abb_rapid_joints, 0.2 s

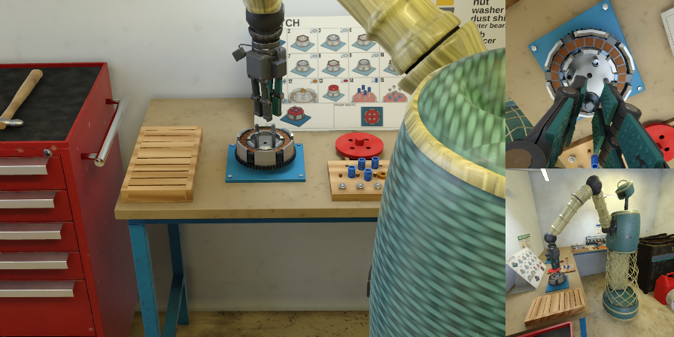R joints 130 13 -47 101 43 -43 -50, 576 -687 154, -1 1 -100, -44 -90 0, 18. Torso joints 725. Base. Camera 103 688 895, 30 -80 -53, -94 -34 -3
MoveAbsJ [129.6,12.7,-46.8,101.3,43.0,-42.9,-49.9], vmax, fine, tool0;
g_MoveTo 18.2;
Set_torso [725.0];
Set_base [0.0,0.0,0.0];

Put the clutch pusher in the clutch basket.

MoveAbsJ [127.9,13.0,-45.7,100.4,44.2,-41.8,-48.4], vmax, fine, tool0;
g_MoveTo 0.0;
